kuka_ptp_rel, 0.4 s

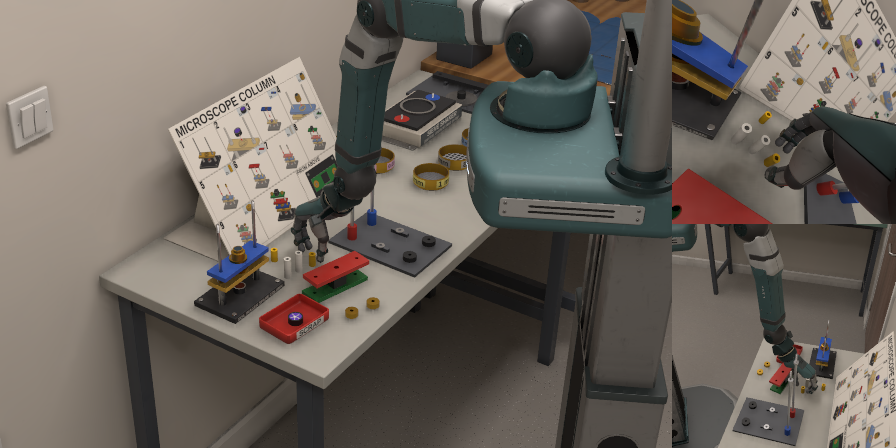R joints 46 93 80 -30 0, 441 -370 35, 0 0 -100, 70 -72 0, 34, tips 15 23 125, 24 71 126, 6 71 126. Torso joints 922. Base. Camera 172 1423 1220, 10 -84 -53, -99 -12 0

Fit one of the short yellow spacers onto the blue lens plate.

PTP_REL {A1 0.09, A2 1.53, A3 -1.72, A4 0.18, A5 -0.08}
GRIP(33.4)
